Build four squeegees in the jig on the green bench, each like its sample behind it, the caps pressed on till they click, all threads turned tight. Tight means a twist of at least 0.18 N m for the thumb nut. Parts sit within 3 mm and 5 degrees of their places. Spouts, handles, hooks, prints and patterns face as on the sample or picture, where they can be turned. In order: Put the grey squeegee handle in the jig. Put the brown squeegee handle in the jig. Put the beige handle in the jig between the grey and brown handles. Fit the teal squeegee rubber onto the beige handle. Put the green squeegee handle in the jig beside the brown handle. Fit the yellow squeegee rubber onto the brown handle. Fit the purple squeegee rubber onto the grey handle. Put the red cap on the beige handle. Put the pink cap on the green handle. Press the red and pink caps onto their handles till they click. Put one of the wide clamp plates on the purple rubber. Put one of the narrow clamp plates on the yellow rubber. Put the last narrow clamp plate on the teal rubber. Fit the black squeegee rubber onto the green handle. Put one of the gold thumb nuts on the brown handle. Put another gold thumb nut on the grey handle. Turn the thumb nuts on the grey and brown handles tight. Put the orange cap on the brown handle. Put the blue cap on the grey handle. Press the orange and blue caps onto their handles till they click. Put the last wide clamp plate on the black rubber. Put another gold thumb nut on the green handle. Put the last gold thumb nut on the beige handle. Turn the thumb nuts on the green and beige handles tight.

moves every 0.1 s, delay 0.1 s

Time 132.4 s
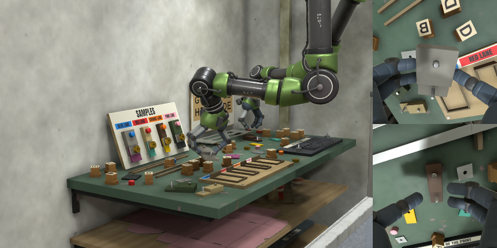C509 R573590816502600502572497569033t500474629i512525630m488525630e631515756 L520583659477597505586518547047t500532629i512469631m488469631e600527626

L541518463499460481500
L528522478499472487500
L515518490499485493500
hold
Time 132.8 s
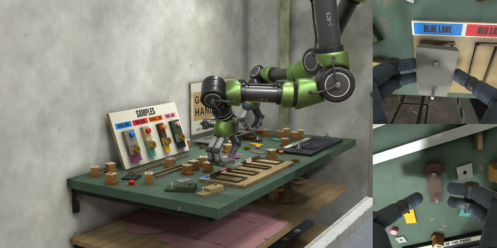C509 R574590816502600502572497569033t500474629i512525630m488525630e631515756 L532589647497600498561503580047t500532629i512469631m488469631e609526626

hold
L501501499500499500500
hold
hold
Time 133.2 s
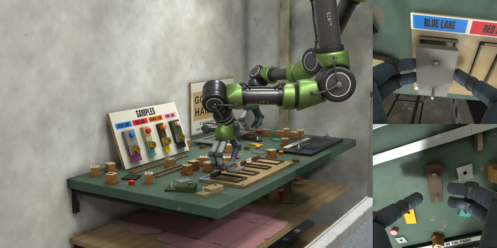C509 R573590816502600502572497569033t500474629i512525630m488525630e631515756 L533591646499600498557503582047t500532629i512469631m488469631e610526626

hold
L500499500
R501500500
Lt500494499
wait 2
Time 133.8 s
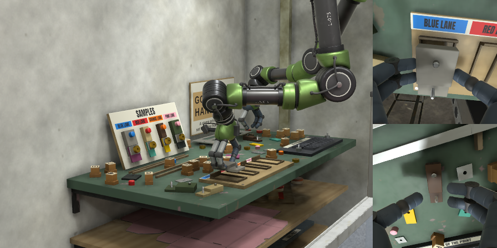C509 R573590816502600502572497569033t500474629i512525630m488525630e631515756 L533591646498600498557503582047t500532629i512469631m488469631e610526626

R501510500 L501505500501500501500
R502520500 L501512500501501502500
R501526500 L501517500
R501525500 L501517500
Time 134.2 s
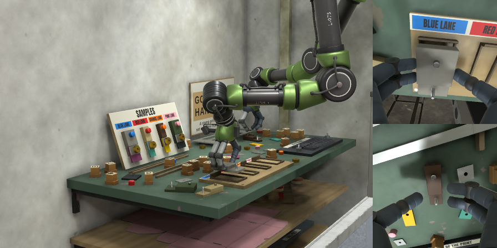C509 R574593816502600502572497569033t500474629i512525630m488525630e631514757 L533592646498600498558503582047t500533630i512469631m488469631e610526626

R501520500 L501514500
R501514499t500504500i500496500m500496500 L501511499
R500508499t500505500m500495500 L501507499
Rt500505500i500495500m500495500 L500504499t500495499i500504499m500504499
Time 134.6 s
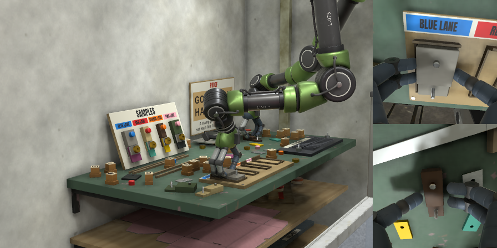C509 R574600816502600501572497569032t500475629i512524630m488524630e629513760 L533597647497600498558503581047t500532630i512469631m488469631e610526626

R501501499500500501500t500505500i500495500m500495500 L500501499t500498500i500502500m500501500
R501500499t500501500i500500501m500499500 L501498499t500501501i500499500m500499500
Rt500502498i500499499m500499499 L501496499t500502503i500498502m500498502
R501499499t500505497i500498498m500497498 L501495500t500503504i500497503m500498503
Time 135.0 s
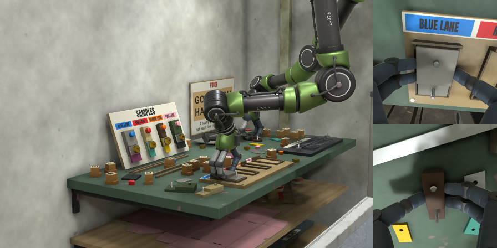C509 R574601816501600502573498569024t500479630i512520631m488520631e629512760 L533598646497600499558503581048t500533631i512468631m488468631e609526626

R501492499t500506497i500496498m500496498 L500492500
R501482499 L501488499500499500500t500496497i500505498m500505498
R500467497i500495499m500495499 L500479498500496500500i500505497m500505497
R500455491t500505498 L500472495500490500500t500496496
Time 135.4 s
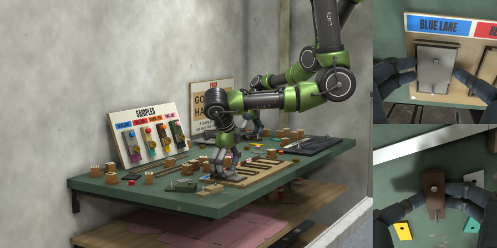C509 R574600816501600501573498569023t500480629i512520630m488520630e630513759 L533596647497600498558503581052t500535633i512466633m488467633e610526626

R498453471500499500500m500495498 L496468489500478500500t500497498i500503499m500504499
R496459448500497500500 L493469481500466500500t500499499i500501500m500501500
R494473427 L489477472500457499500t500497499i500502500m500502500
R493486415500496500500 L486485465501454499500t500497500i500502500
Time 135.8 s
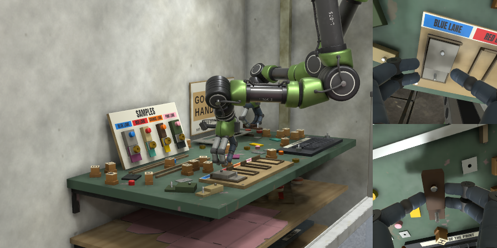C509 R573586809501600502572498569023t500480629i512520631m488520630e634518750 L532587644497600498540503591042t500530629i512471631m488472631e613525627

R492495409500496500500 L483492461501452499500t500498500m500502500
R492498408500496500500 L483496460501452500500m500501500
R492499408499496500500 L483500460500452500500i500501500
R492499408499496500500 L484502461500453500500
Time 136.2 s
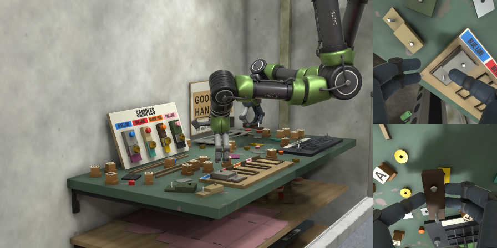C509 R570582781501600503569497573023t500480629i512520631m488520630e642525732 L527583632500600498488502599038t500528629i512473631m488474630e614525632

R493500408499496500500 L485507464500455500500
R493500408499496500500 L487512469500459500500
R493500408499496500500 L492518479500470500500
R492500409499496501500 L496520488499482500500
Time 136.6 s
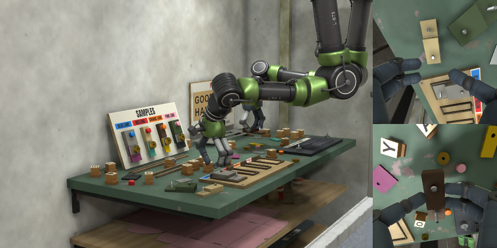C509 R567582752502600503565497576023t500480629i512520631m488520630e652527720 L522585621502600499441502581038t500528629i512473631m488474630e613525635

R492500409499496501500 L499515495
R492499409499496501500 L500508498499497501500
R492499408
R492500408499497501500
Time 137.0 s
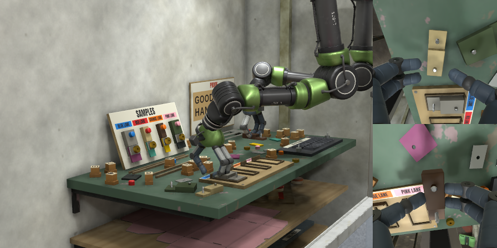C509 R563582722502600503562497578023t500480629i512520631m488520630e658527717 L520590618502600499429502570038t500528629i512473631m488474630e612525635

R492503410499496501500
R493508416499496500500
R494517436499497500500
R497524459
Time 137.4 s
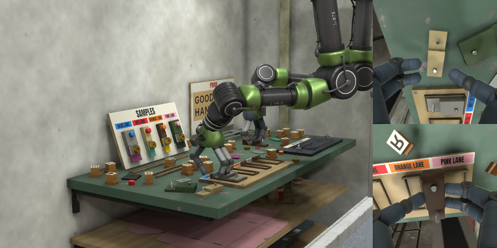C509 R560583693501600503559497581023t500480629i512520631m488520630e655527717 L520590618502600498429502570038t500528629i512473631m488474630e613525635

R498521480
R500513493i500495497
hold
hold
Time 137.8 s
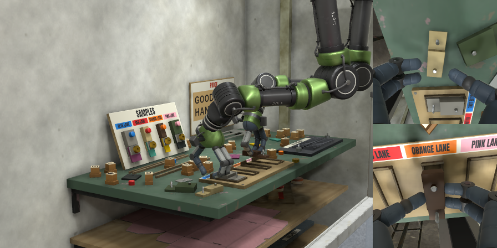C509 R559590683502600503558497582023t500480629i512520630m488520630e652527716 L520590618502600498429502570038t500528629i512473631m488474630e613525635

hold
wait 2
L501499501
hold
hold
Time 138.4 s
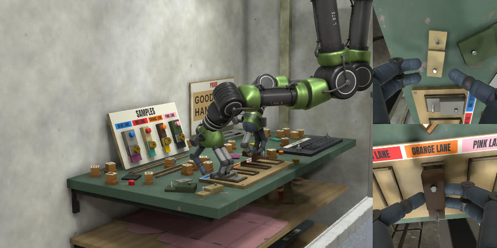C509 R559590683501600502558497582022t500480629i512519630m488519630e652527716 L520590618502600498429502570038t500528629i512473631m488474630e613525635

hold
R502506500500499501500 L502510501500499500500
R502514500501499501500 L502521501
R502519501 L502527501
R502518501 L502526501
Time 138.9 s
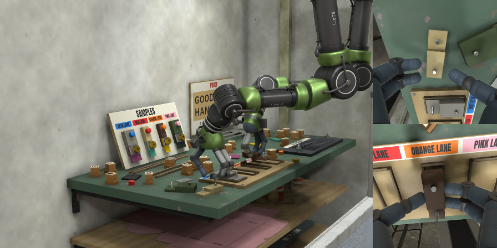C509 R559592683501600502557497582022t500480629i512519630m488519630e652527716 L520593618502600498428502570038t500528629i512473631m488474630e613525635

R501515500 L501520500
R501511500 L501514500t500496500i500504500m500504500
R501507500 Li500505500m500505500
R501504500t500504499i500497499m500497499 L502504500t500495500i500505500m500505500
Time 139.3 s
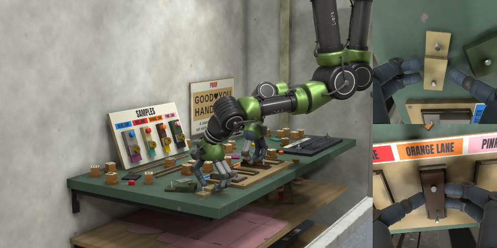C509 R559597683501600503557497582022t500480629i512519630m488519630e652527716 L520600618502600499428502570036t500527629i512474631m488474630e612525634

Rt500501500i500499500m500499500 Lt500495500i500505500m500505500
R501500500t500499500i500501500m500501500 Lt500501500i500505500m500505500
R501499500t500498500i500502500m500502500 Lt500499499i500501499m500501499
Rt500498500m500502500 L501500500t500496498i500502499m500502499
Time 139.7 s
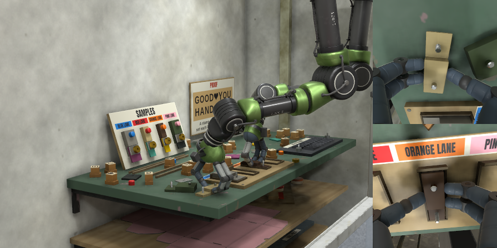C509 R559598683501600503557497582025t500479629i512521630m488521631e652527716 L521601618502600498428502570028t500525630i512479631m488479631e612525634

R501499500 Lt500492497i500503498m500503498
Lt500493497
Rt500499500i500501500m500501500 Lt500493497i500504498m500504498
R502498500 L501498500
R501494500t500499500 L501492500t500494498
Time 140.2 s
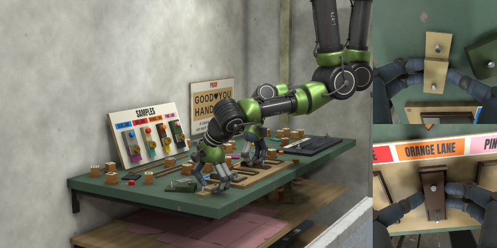C509 R559598683501600503557497582028t500477629i512522630m488522631e652527716 L521602618502600498428502570027t500523629i512479630m488479630e612525634

R501488500t500497500i500503500m500503500 L501483500
R501479501500498501500 L501471501500504500500
R502470504500495501500m500502500 L501462502500511500500
R503464516500486502500 L499462503498527502500
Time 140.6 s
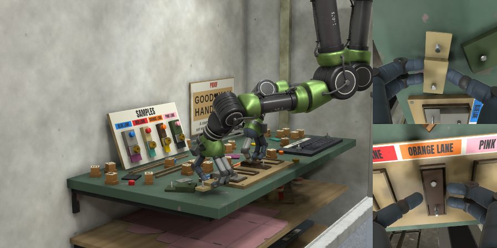C509 R559594683500600503556497583033t500474630i512525630m488525631e652527716 L521596618502600498430502571027t500522629i512479630m488479630e612525635

R503464531500476504500 L496467505497542505500
R501473548501467508500 L492475507495553507500
R498485560503463511500 L489481510493557509500
R496494567505462512500 L488486515492559510500
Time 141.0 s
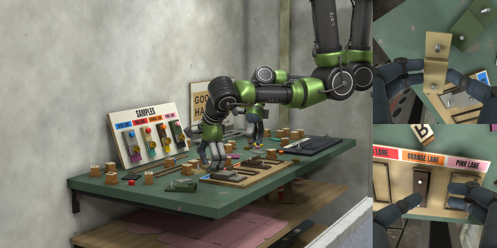C509 R560584694494600503533499595034t500474630i512525630m488525631e655527717 L519586620495600495468503595027t500522629i512479630m488479630e610525634

R495498570508463513500 L489491518491559510500
R496499571510464512500 L489495522490559510500
R498499571513465510500 L489497524489559510500
R500500571515466508500 L490499528488559510500
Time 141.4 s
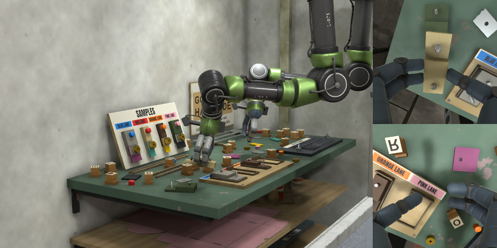C509 R558583717478597505492493599034t500474630i512525630m488525631e654527718 L514583626478597493532514594027t500522629i512479630m488479630e606526631

R502500572516467506500 L491499530487559509500
R504500572517468504500 L493499534487558509500
R505500572518469502500 L496499536487558508500
R508500572518469500500 L501499539487559507500
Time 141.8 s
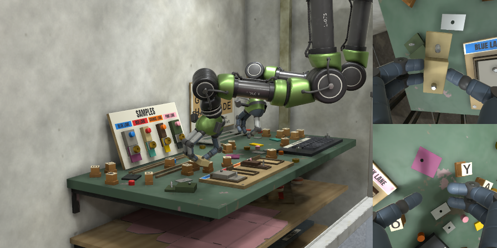C509 R558583740467594511458475587034t500474630i512525630m488525631e651527719 L511583636464593498580531552027t500522629i512479630m488479630e603527628

R511500572519470498500 L505499541487559507500
R514500571518470496500 L510499542487559506500
R517500570518469494500 L515499542487559505500
R521500570517469492500 L521499541486559504500
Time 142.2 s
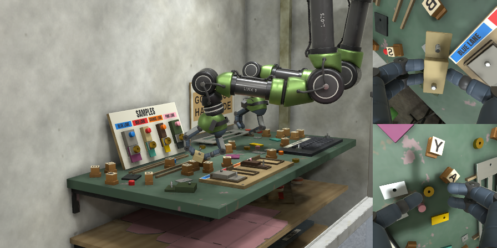C509 R561583763464592517432461562034t500474630i512525630m488525631e646527723 L512583649460591510590541487027t500522629i512479630m488479630e603527626

R525500569517468490500 L525499539486559503500
R529499567516468488500 L530499536485559502500
R533499565514467486500 L533499532485559501500
R538499560510466483500 L536500528485559500500
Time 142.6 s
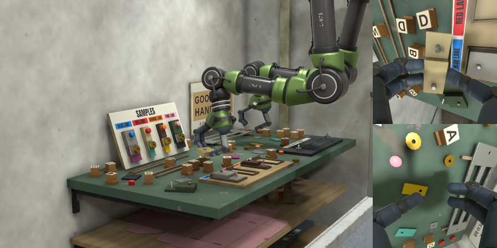C509 R570583785467592520411462527034t500474630i512525630m488525631e643526727 L520582662466592520559537428027t500522629i512479630m488479630e604526622

R544499555506465480500 L538500522485558498500
R551499548500464478500 L543502512483557494500
R556500542496462476500 L546503501481556491500
R554505538493462478500 L545508493480555489500
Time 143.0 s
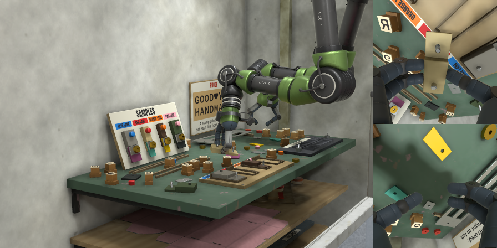C509 R584583802479597513403481488034t500474630i512525630m488525631e641525732 L533583669483597519502520402027t500522629i512479630m488479630e605526616

R548511535492463481500 L539511490482552490500
R533518525494472487500 L528517491487542492500
R519521515497482493500 L517519493492529495500
R508517506 L508515496496516497500
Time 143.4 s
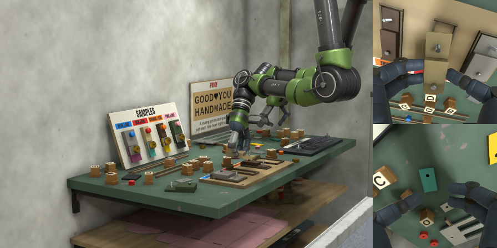C509 R599587812496600499411496454034t500474630i512525630m488525631e640524738 L545587666500600505451504413027t500522629i512479630m488479630e606525610

hold
hold
hold
hold
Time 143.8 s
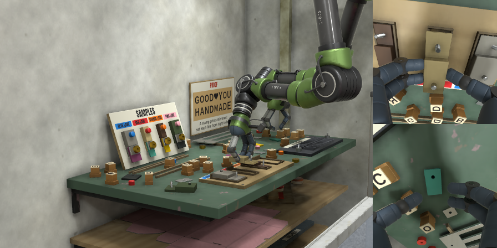C509 R600591813498600498414497450034t500474630i512525630m488525631e640523738 L547590665502600502443503418027t500522629i512479630m488479630e606524609

R501510498501499499500 L500507499501501501500
R501520496 L499515498
R501526496 L499519498
R501525498 L499519498
R501520499 L500515499
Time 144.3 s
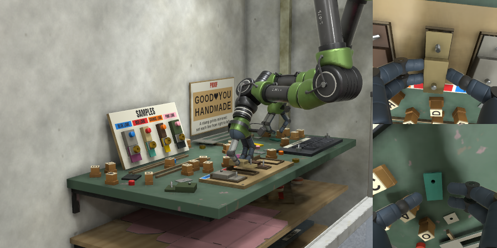C509 R601596813499600499414498449034t500474630i512525630m488525631e640523738 L546594665502600503442503418027t500522629i512479630m488479630e606524609

R501514499t500504500i500496500m500496500 L501512499
R501508499t500505500i500495500m500495500 L501507499
Rt500505500i500495500m500495500 L501504500t500496499i500504499m500504499
Rt500505500i500495500m500495500 Lt500499500i500501500m500501500
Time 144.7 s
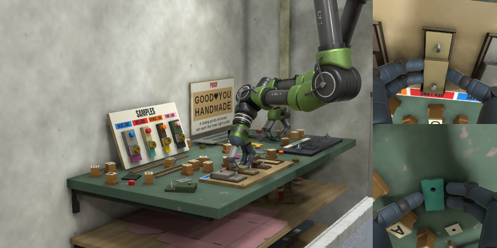C509 R601601812499600499414498449029t500477629i512523630m488522631e639523739 L546598665501600503442503418027t500522629i512479630m488479630e606525609

Rt500505500i500495500m500495500 L500500499t500501500i500499500m500499500
Rt500501500i500500501m500495500 L500500499t500502500i500498500m500498500
R500500500t500502499i500499499m500498499 Lt500502500i500498500m500498500
Rt500504497i500497498m500497498 Li500498500
